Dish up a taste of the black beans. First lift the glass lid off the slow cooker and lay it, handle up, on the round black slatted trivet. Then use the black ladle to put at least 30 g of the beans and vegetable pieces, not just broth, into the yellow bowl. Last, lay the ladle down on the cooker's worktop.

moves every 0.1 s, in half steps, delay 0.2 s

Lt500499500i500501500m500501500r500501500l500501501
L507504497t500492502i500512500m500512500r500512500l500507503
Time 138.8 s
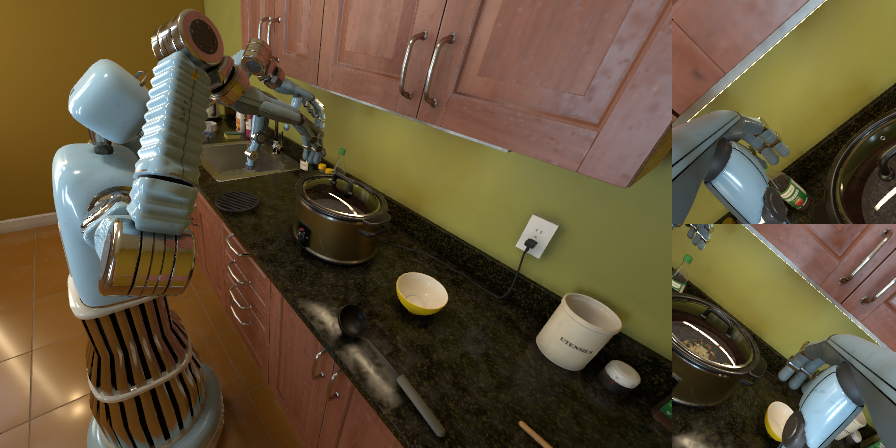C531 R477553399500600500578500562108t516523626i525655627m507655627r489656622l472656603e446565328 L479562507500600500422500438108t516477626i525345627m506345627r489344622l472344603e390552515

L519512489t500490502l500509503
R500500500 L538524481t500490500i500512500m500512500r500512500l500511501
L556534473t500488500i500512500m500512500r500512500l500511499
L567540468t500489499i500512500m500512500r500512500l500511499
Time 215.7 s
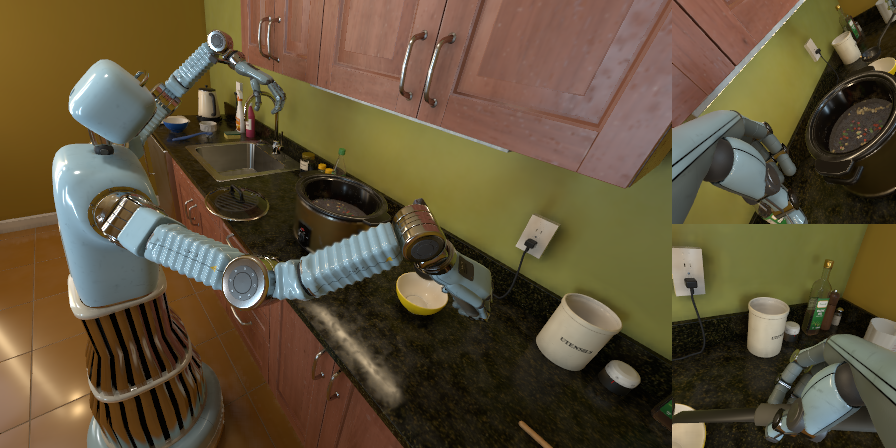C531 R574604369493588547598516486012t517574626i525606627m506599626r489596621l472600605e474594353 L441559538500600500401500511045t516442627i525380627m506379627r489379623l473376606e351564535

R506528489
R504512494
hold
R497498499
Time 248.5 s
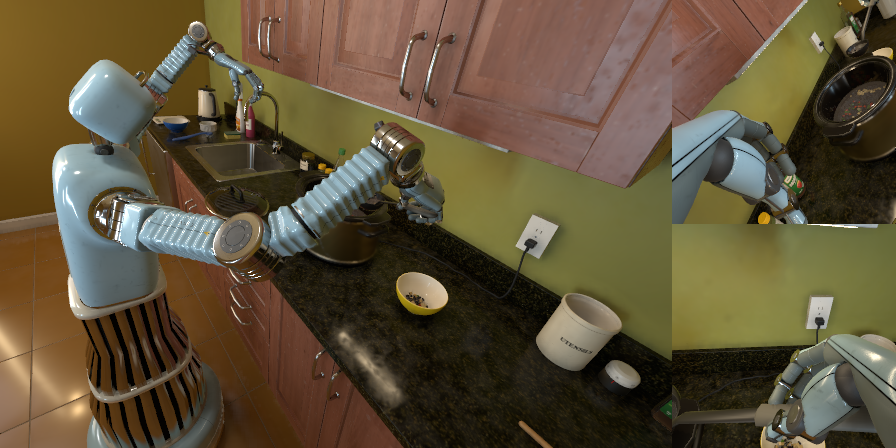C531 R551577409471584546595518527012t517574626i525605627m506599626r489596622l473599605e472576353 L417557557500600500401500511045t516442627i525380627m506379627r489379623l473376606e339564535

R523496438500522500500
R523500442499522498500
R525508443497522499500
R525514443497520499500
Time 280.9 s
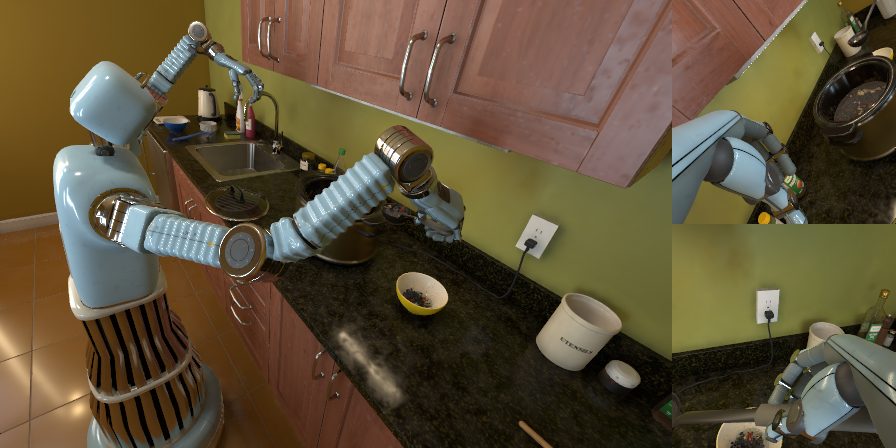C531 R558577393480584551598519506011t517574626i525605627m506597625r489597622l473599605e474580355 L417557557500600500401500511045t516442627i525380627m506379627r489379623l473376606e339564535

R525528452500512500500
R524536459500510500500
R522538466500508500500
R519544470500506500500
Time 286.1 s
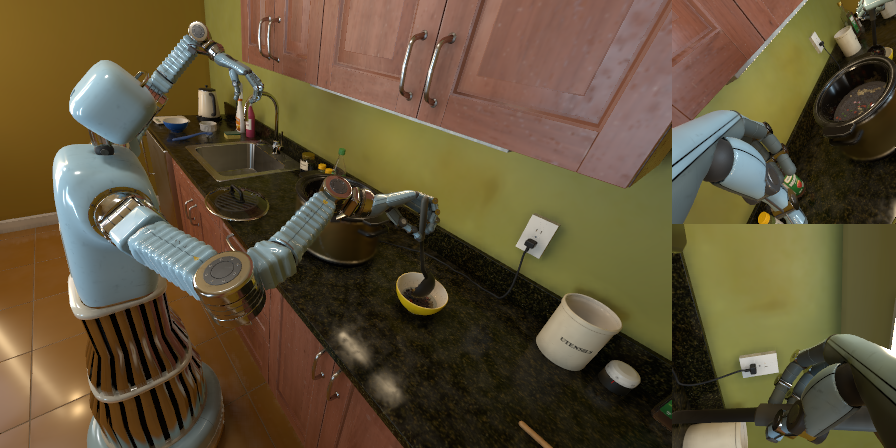C531 R561592409565563458572467561011t517574626i525605627m506598626r489597622l473599605e467588341 L417557558500600500401500511045t516442627i525380627m506379627r489379623l473376606e339564535

R459522511485486471500e479496477
R460522509487486471500
R461524506486486469500
R464528503486488469500
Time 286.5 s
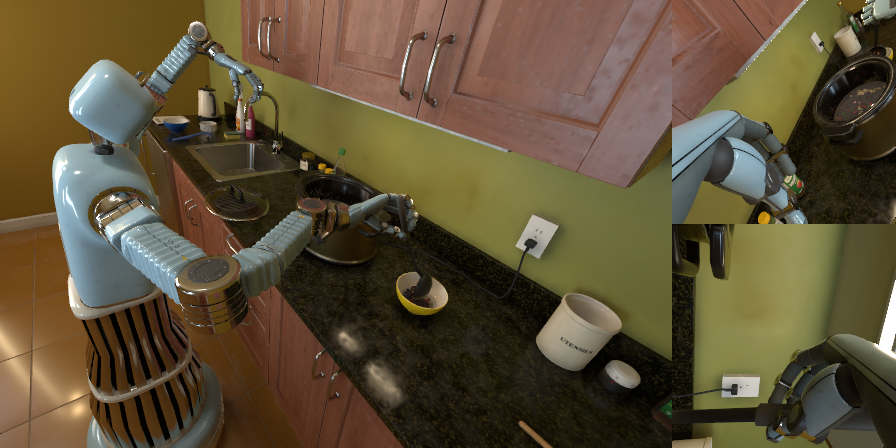C531 R552595413581542459557462573011t516574626i525605627m506599626r489597622l473599605e462586335 L417557558500600500401500511045t516442627i525380627m506379627r489379623l473376606e339564535

R468530501486488469500
R471530498486486469500
R475532493486486469500
R479534492486488469500
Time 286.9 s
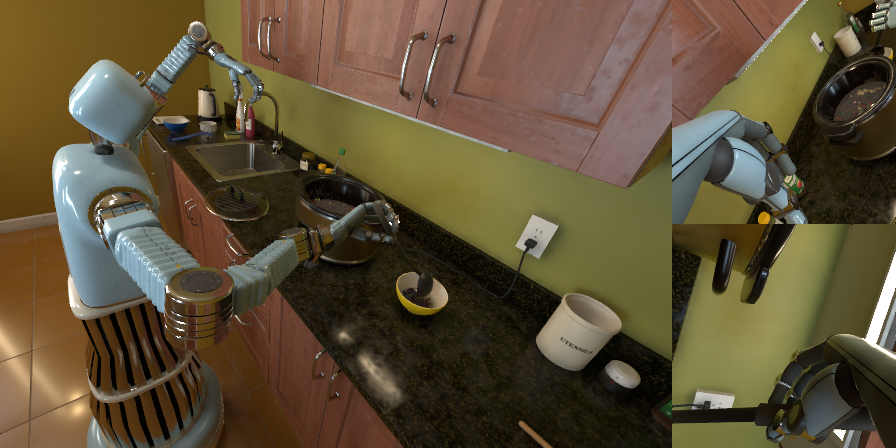C531 R545600415592517465539458582011t516574626i525605627m506599626r489597622l473599605e458590331 L417557558500600500401500511045t516442627i525380627m506379627r489379623l473376606e339564535

R482534493487490471500i497485497m500497498r500499500l500500501
R487526495490492478500
R492516497494494485500
R497506497497496493500
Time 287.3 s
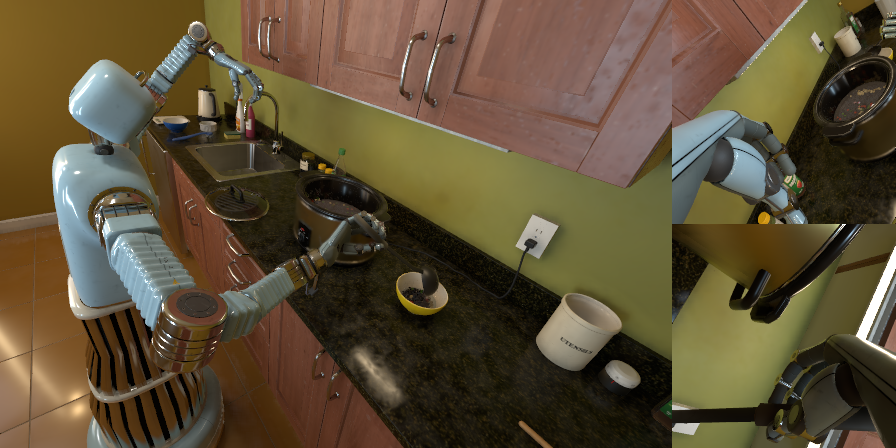C531 R539607414596492474520460589011t516574626i525605627m506599626r489597622l473599605e455598328 L417557557500600500401500511045t516442627i525380627m506379627r489379623l473376606e339564535

hold
R501498497497502499500
hold
R500500500500500500500
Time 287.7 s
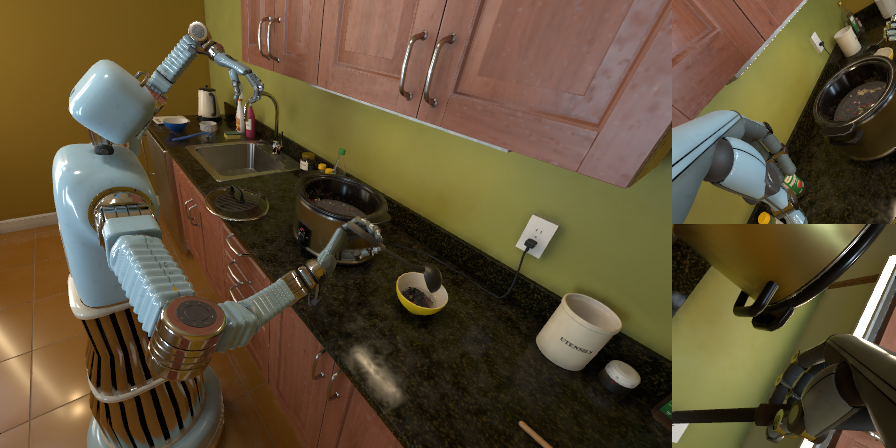C531 R538609414596485478514461591011t516574626i524605627m506598626r489596622l473599606e454601327 L417557557500600500401500511045t516442627i525380627m506379627r489379623l473376606e339564535

hold
hold
hold
hold
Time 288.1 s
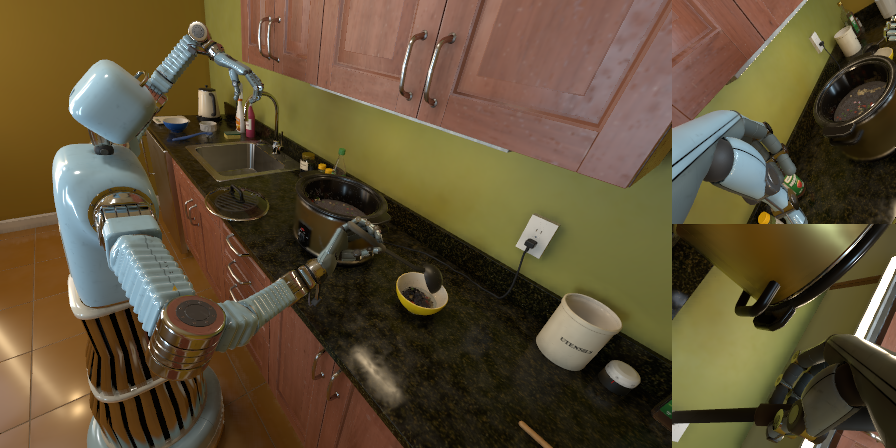C531 R539609413596485478515462591011t516574626i524605627m506598626r489596622l473599606e454601327 L417557557500600500401500511045t516442627i525380627m506379627r489379623l473376606e339564535

hold
hold
hold
hold
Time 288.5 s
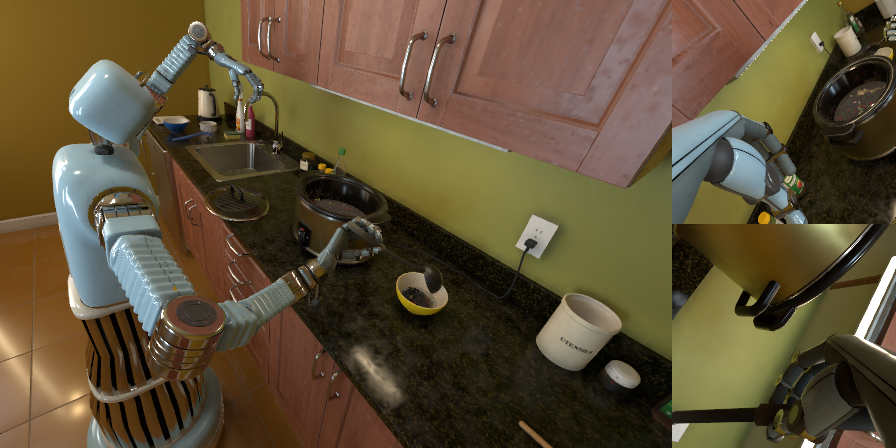C531 R539609413596485478515462591011t516574626i524605627m506598626r489596622l473599606e454601327 L417557557500600500401500511045t516442627i525380627m506379627r489379623l473376606e339564535

hold
hold
hold
hold
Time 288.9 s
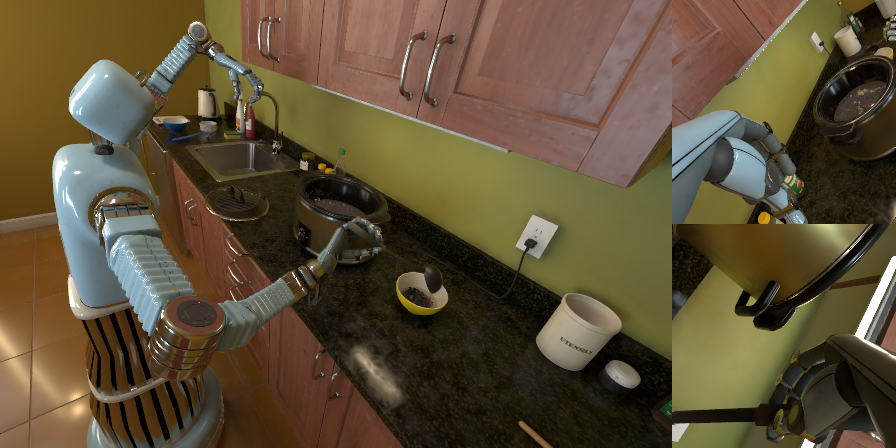C531 R539609413596485478515462591011t516574626i524605627m506598626r489596622l473599606e454600327 L417557557500600500401500511045t516442627i525380627m506379627r489379623l473376606e339564535

hold
hold
hold
hold
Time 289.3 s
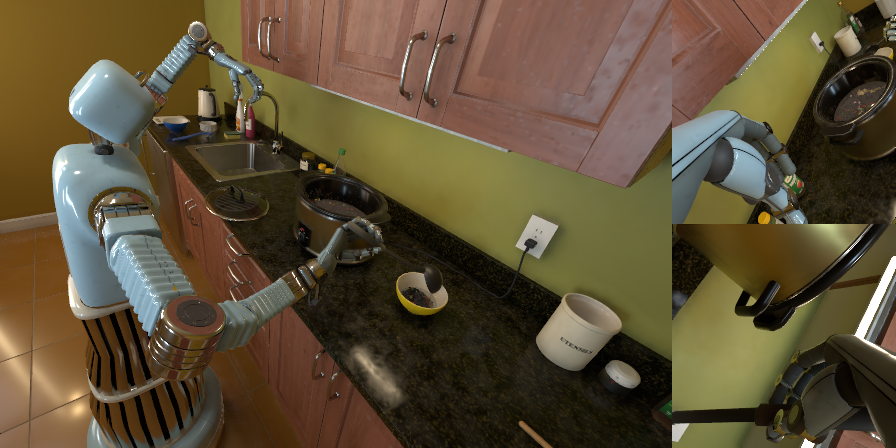C531 R539609413596485478515462591011t516574626i524605627m506598626r489596622l473599606e454600327 L417557557500600500401500511045t516442627i525380627m506379627r489379623l473376606e339564535

hold
hold
hold
hold
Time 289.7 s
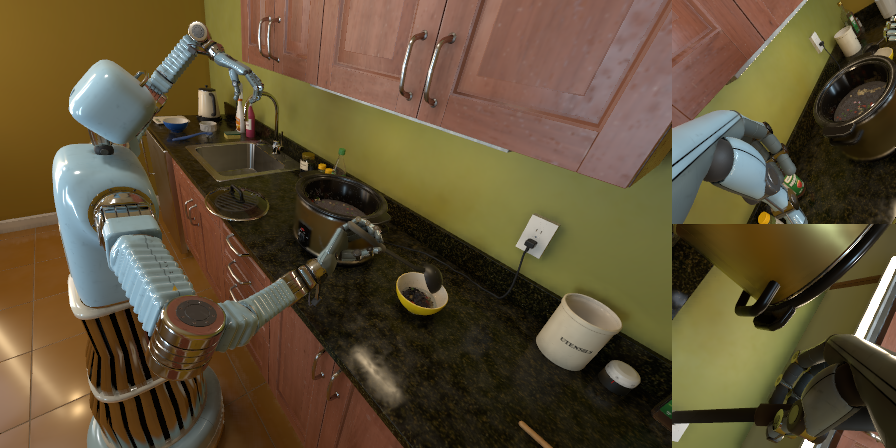C531 R539609413596485478515462591011t516574626i524605627m506598626r489596622l473599606e454600327 L417557557500600500401500511045t516442627i525380627m506379627r489379623l473376606e339564535

hold
hold
hold
hold
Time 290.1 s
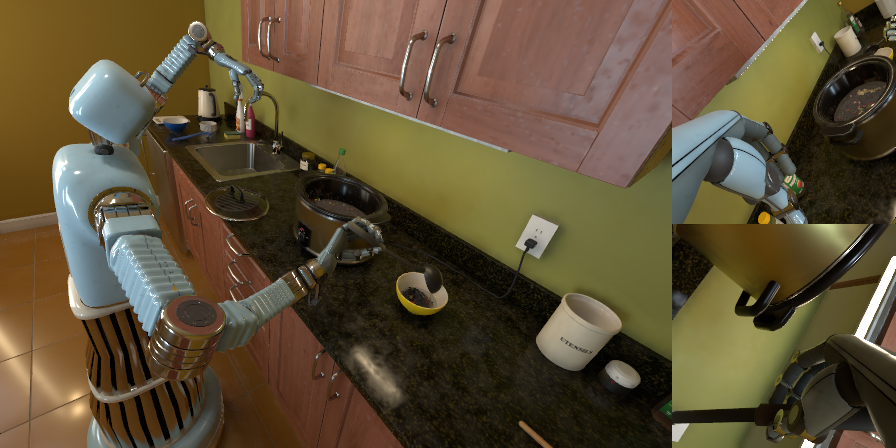C531 R539609413596485478515462591011t516574626i524605627m506598626r489596622l473599606e454600327 L417557557500600500401500511045t516442627i525380627m506379627r489379623l473376606e339564535

hold
hold
hold
hold
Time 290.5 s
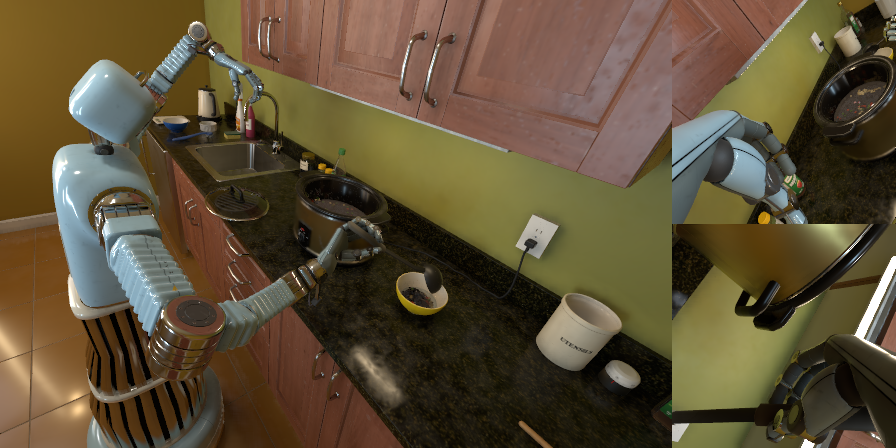C531 R539609413596485478515462591011t516574626i524605627m506598626r489596622l473599606e454600327 L417557557500600500401500511045t516442627i525380627m506379627r489379623l473376606e339564535

hold
hold
hold
hold
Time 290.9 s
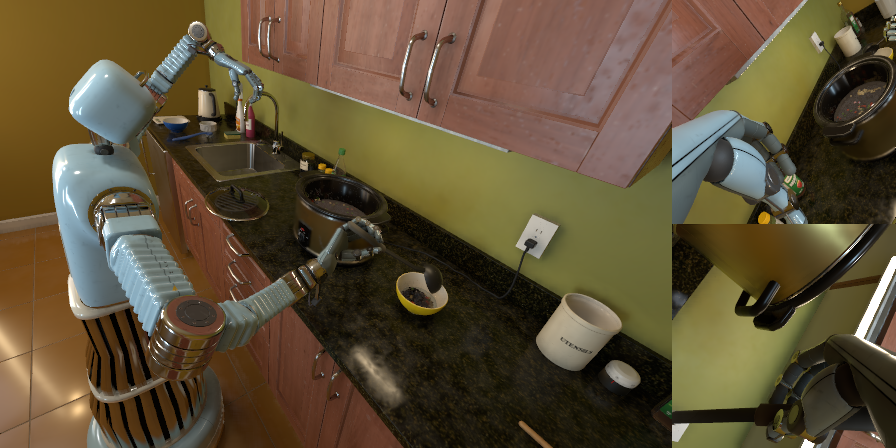C531 R539609413596485478515462591011t516574626i524605627m506598626r489596622l473599606e454600327 L417557557500600500401500511045t516442627i525380627m506379627r489379623l473376606e339564535

hold
hold
hold
R504486505505504507500
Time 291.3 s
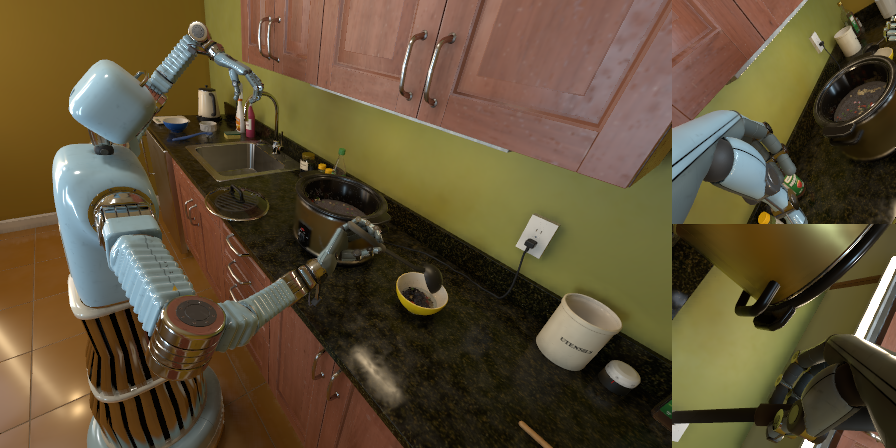C531 R539609413596485478515462591011t516574626i524605627m506598626r489596622l473599606e454600327 L417557557500600500401500511045t516442627i525380627m506379627r489379623l473376606e339564535

R510472509508510514500
R516456512512516523500e518478516
R523448514517520530500e525470522
R528444514520520531500
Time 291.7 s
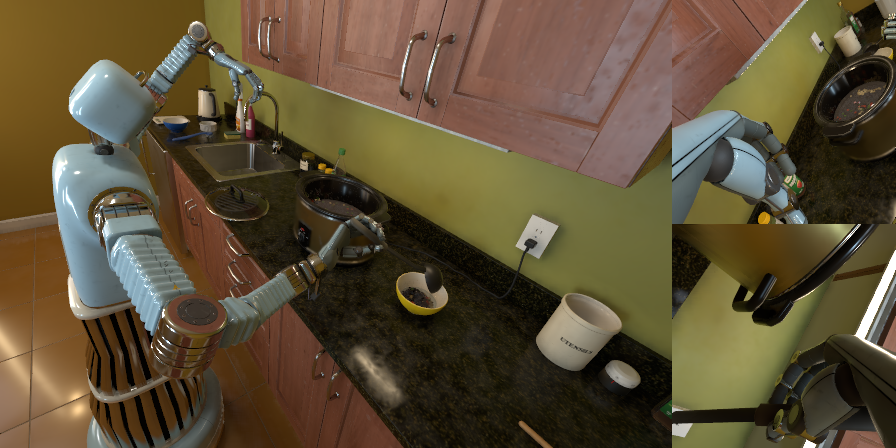C531 R540606414596491474521460589011t516574626i524605627m506598626r489596622l473599606e455600328 L417557557500600500401500511045t516442627i525380627m506379627r489379623l473376606e339564535

R533444512521520532500
R537448505519522533500
R542448501519522533500
R546450500521520532500
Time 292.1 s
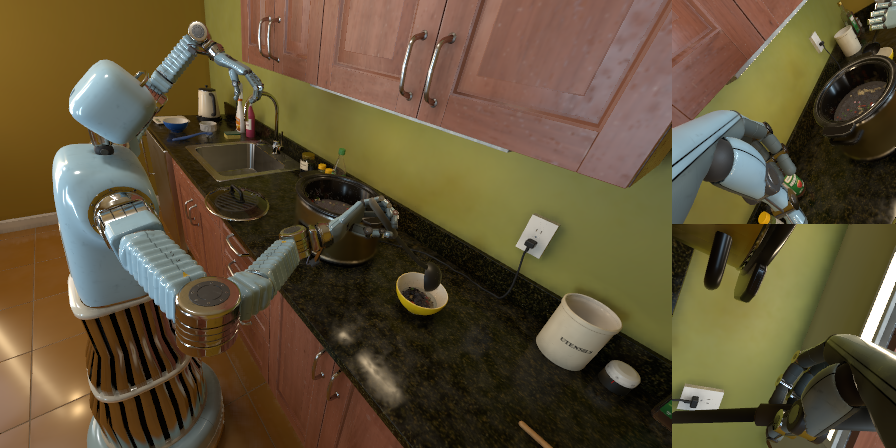C531 R546596416590518460544456578011t516574626i524605627m506598626r489596622l473599606e462595334 L416557557500600500401500511045t516442627i525380627m506379627r489379623l473376606e339564535

R549454496521520532500
R551458493521522532500
R552462490521522532500
R555466485521522532500
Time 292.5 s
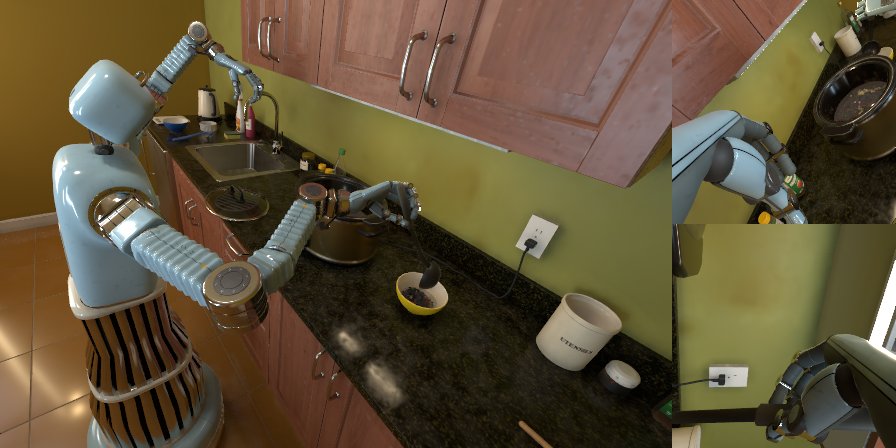C531 R556587415573547450567461562011t516574626i524605627m506598626r489596622l473599606e470595345 L417557557500600500401500511045t516442627i525380627m506379627r489379623l473376606e339564535

R557468480521522532500
R558476473522522530500
R554482463525522528500
R549490452530522524500
